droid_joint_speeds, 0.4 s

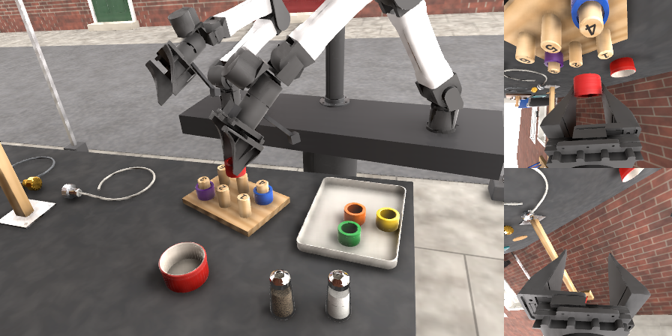R joints -19 -64 164 7 75 26, 314 -318 226, 96 -4 -29, 18 85 49, 75. L joints 49 30 98 6 100 9, 418 -86 124, 59 -43 -69, 59 81 0, 44. Camera 1015 316 544, -74 -44 -51, -46 88 -10

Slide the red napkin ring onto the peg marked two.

[0.00, 0.00, 0.00, 0.00, 0.00, 0.00, 0.00, 0.06, 0.35, -0.32, 0.01, 0.06, 0.07, 0.54]
